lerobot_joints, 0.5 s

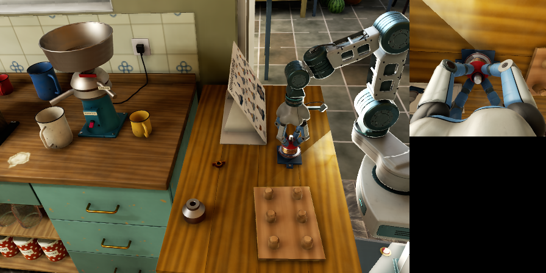R joints 60 -71 -6 128 0 58 -42, 409 -92 939, -1 0 -100, 61 79 -1, 28, tips 0 -24 157, 24 0 156, 0 23 157, -24 0 157. Torso joints 547. Base. Camera 441 922 1769, 21 -75 -63, -97 -22 -7
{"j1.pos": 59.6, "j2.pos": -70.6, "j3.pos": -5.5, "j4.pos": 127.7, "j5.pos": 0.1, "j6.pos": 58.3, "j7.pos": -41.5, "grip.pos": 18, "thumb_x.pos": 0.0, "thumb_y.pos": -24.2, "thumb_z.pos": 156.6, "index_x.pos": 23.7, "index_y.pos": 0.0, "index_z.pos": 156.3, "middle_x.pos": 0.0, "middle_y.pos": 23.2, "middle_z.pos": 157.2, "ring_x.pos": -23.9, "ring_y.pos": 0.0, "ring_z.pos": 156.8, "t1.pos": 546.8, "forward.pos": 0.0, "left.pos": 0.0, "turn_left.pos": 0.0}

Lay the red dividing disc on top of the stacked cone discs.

{"j1.pos": 59.3, "j2.pos": -70.5, "j3.pos": -6.8, "j4.pos": 126.5, "j5.pos": 0.1, "j6.pos": 60.6, "j7.pos": -41.5, "grip.pos": 30, "thumb_x.pos": 0.0, "thumb_y.pos": -33.8, "thumb_z.pos": 156.8, "index_x.pos": 33.5, "index_y.pos": 0.0, "index_z.pos": 157.0, "middle_x.pos": 0.0, "middle_y.pos": 33.8, "middle_z.pos": 157.4, "ring_x.pos": -33.4, "ring_y.pos": 0.0, "ring_z.pos": 157.0, "t1.pos": 546.8, "forward.pos": 0.2, "left.pos": 0.0, "turn_left.pos": 0.0}
